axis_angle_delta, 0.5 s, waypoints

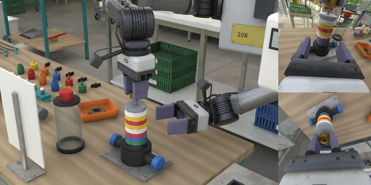R 637 -180 203, 0 0 -100, -48 -88 0, 29. L 574 -123 108, 75 -66 0, -66 -75 0, 74. Base. Camera 1366 242 582, -79 -45 -41, -49 87 0

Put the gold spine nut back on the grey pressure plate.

right position: 0.0 0.0 -1.3; gripper: 0.0
left position: 0.0 0.0 0.0; rotation: 0.55 0.76 0.35 0.1
base: 0.0 0.0 0.0
